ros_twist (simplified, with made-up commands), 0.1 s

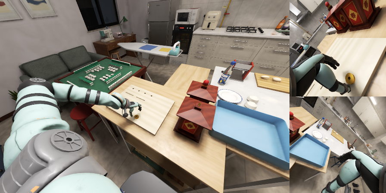R 379 -322 427, -1 0 -100, 92 -40 -1, 81, tips 13 -10 103, 18 89 104, 3 90 105. L 416 346 78, 1 0 -100, -96 28 -1, 58, tips 13 -4 105, 18 -75 105, 3 -75 106. Base. Head 33 38. Camera 121 47 610, 59 43 -68, 54 -84 -6

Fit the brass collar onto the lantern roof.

right_twist: {linear: {x: 0.000, y: 0.000, z: 0.000}, angular: {x: 0.00, y: 0.00, z: 0.00}}
right_gripper: {position: 0.081}
right_thumb: {thumb_x: 0.000, thumb_y: 0.000, thumb_z: 0.000}
right_index: {index_x: 0.000, index_y: 0.000, index_z: 0.000}
right_middle: {middle_x: 0.000, middle_y: 0.000, middle_z: 0.000}
left_twist: {linear: {x: 0.000, y: -0.003, z: -0.037}, angular: {x: -0.03, y: 0.04, z: -0.07}}
left_gripper: {position: 0.054}
left_thumb: {thumb_x: 0.000, thumb_y: -0.019, thumb_z: 0.000}
left_index: {index_x: 0.000, index_y: 0.020, index_z: 0.000}
left_middle: {middle_x: 0.000, middle_y: 0.024, middle_z: 0.000}
cmd_vel: {linear: {x: 0.000, y: 0.000}, angular: {z: 0.00}}
head: {pan: 0.00, tilt: 0.00}
